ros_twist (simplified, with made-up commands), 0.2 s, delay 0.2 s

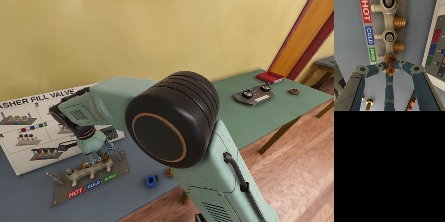R 392 358 1028, -1 0 -100, 91 -42 -1, 14, tips 0 -13 146, 15 7 146, -13 8 145. Base. Camera 52 182 1516, 70 -25 -66, -33 -94 0

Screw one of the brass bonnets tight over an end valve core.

twist: {linear: {x: 0.001, y: 0.002, z: 0.000}, angular: {x: -0.04, y: 0.02, z: -2.03}}
gripper: {position: 0.000}
thumb: {thumb_x: 0.000, thumb_y: 0.000, thumb_z: 0.000}
index: {index_x: 0.000, index_y: 0.000, index_z: 0.000}
middle: {middle_x: 0.000, middle_y: 0.000, middle_z: 0.000}
cmd_vel: {linear: {x: 0.000, y: 0.000}, angular: {z: 0.00}}
